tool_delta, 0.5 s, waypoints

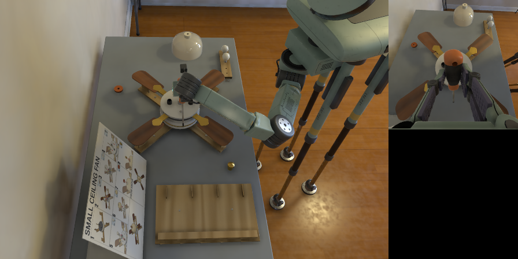R 3 998 951, -7 76 64, 99 0 11, 32. Base. Camera 2042, 4 79 61, 100 -5 0

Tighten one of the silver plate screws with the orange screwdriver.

R509500502500458500489
